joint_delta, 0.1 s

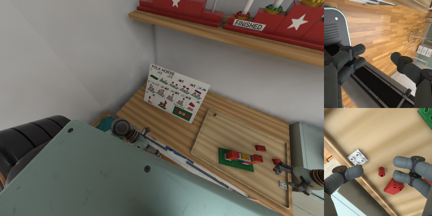R joints -20 69 93 68 -71 -50, 357 -550 64, 0 1 -100, 60 80 1, 41, tips 0 -29 129, 12 29 131, -12 29 130. L joints -38 15 139 59 -94 103, 192 92 131, -10 -72 -68, -3 -68 73, 39, tips 0 29 146, 12 -28 147, -12 -28 147. Torso joints 780. Base. Camera 115 25 728, 50 21 -84, 39 -92 0

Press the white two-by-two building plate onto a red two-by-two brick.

R526452448465496396499t500500500i500500500m500500500 L500500499500500500499t500500500i500500499m500500499 B500500500
